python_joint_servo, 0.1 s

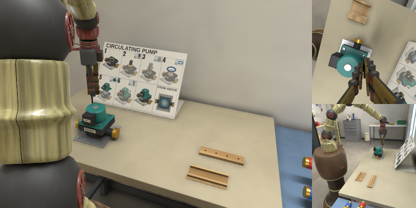R joints -42 24 22 80 0 53 93, 510 436 168, 0 0 -100, 78 62 0, 4. Torso joints 259. Base. Camera -78 -266 618, 72 49 -49, 58 -81 4
arm.servo_j([-0.735, 0.417, 0.387, 1.397, 0.004, 0.930, 1.631])
arm.gripper.move(0.004)
torso.move(0.259)
base.move(0.000, 0.000, 0.000)

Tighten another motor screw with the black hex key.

arm.servo_j([-0.735, 0.416, 0.388, 1.398, 0.003, 0.931, 1.727])
arm.gripper.move(0.000)
